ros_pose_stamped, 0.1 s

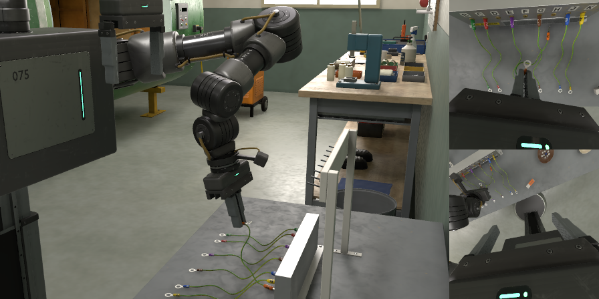R 316 23 454, 0 0 -100, 0 -100 0, 110. L 402 242 111, 23 7 -97, -10 -99 -10, 4. Camera 862 -665 574, -46 84 -28, 88 48 0
right_pose: {position: {x: 0.3161, y: 0.0226, z: 0.4543}, orientation: {x: 1.000, y: 0.000, z: 0.000, w: 0.001}}
right_gripper: {position: 0.1100}
left_pose: {position: {x: 0.4025, y: 0.2419, z: 0.1114}, orientation: {x: -0.991, y: 0.056, z: -0.113, w: 0.042}}
left_gripper: {position: 0.0040}

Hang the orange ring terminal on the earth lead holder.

right_pose: {position: {x: 0.3159, y: 0.0214, z: 0.4542}, orientation: {x: 1.000, y: 0.000, z: 0.000, w: 0.000}}
left_pose: {position: {x: 0.4269, y: 0.2309, z: 0.1508}, orientation: {x: -0.981, y: 0.022, z: -0.187, w: 0.047}}
left_gripper: {position: 0.0004}
